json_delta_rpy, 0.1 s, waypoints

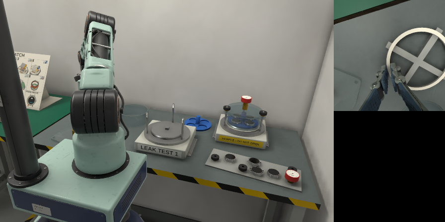R 549 359 879, 0 1 -100, 100 -2 0, 8. Base. Camera -475 -323 1437, 87 25 -41, 29 -96 3

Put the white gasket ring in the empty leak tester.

{"arm": {"position": {"x": -1.3, "y": -2.5, "z": 8.0}, "grip": 0.00}, "base": {"forward": -0.4, "left": -0.4, "turn_left": 0.0}}
